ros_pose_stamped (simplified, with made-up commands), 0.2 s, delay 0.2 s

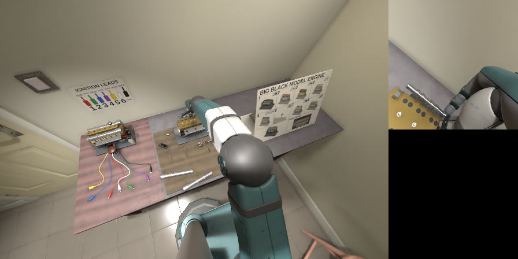R 99 698 1063, 1 -1 -100, 7 100 -1, 0, tips 15 35 125, 16 57 126, 6 44 70. Base. Head 71 60. Camera -38 236 1709, 17 47 -87, 94 -33 0
pose: {position: {x: 0.0992, y: 0.6975, z: 1.0631}, orientation: {x: 0.035, y: 0.999, z: -0.003, w: 0.003}}
gripper: {position: 0.0000}
thumb: {thumb_x: 0.0152, thumb_y: 0.0353, thumb_z: 0.1249}
index: {index_x: 0.0163, index_y: 0.0568, index_z: 0.1257}
middle: {middle_x: 0.0064, middle_y: 0.0437, middle_z: 0.0703}
base: {forward: 0.0000, left: 0.0000, turn_left: 0.000}
head: {pan: 1.231, tilt: 1.046}

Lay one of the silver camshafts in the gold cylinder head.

pose: {position: {x: 0.0951, y: 0.6956, z: 1.0623}, orientation: {x: 0.024, y: 1.000, z: -0.005, w: 0.007}}
thumb: {thumb_x: 0.0158, thumb_y: 0.0385, thumb_z: 0.1241}
index: {index_x: 0.0168, index_y: 0.0534, index_z: 0.1248}
middle: {middle_x: 0.0063, middle_y: 0.0437, middle_z: 0.0701}
head: {pan: 1.228, tilt: 1.046}
